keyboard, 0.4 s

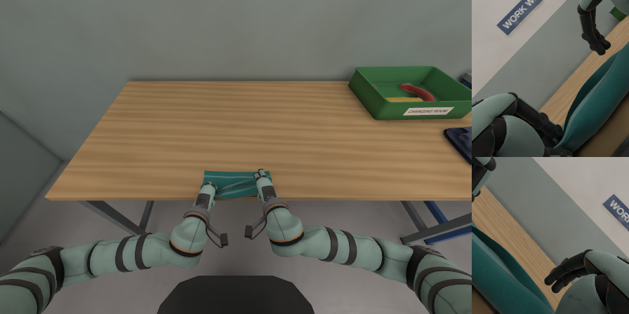R 71 506 282, -8 84 54, -13 -55 83, 48, tips 12 9 104, 17 69 105, 3 70 105. L -71 519 266, 7 84 54, -10 54 -83, 5, tips 14 -25 106, 23 -41 105, 4 -44 107. Base. Head 0 43. Camera 541, 0 78 62, 100 0 0

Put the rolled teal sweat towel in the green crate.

R> f2 s3 x10 thumb 0 5 0 index 0 -5 0 middle 0 -5 0 L> x5
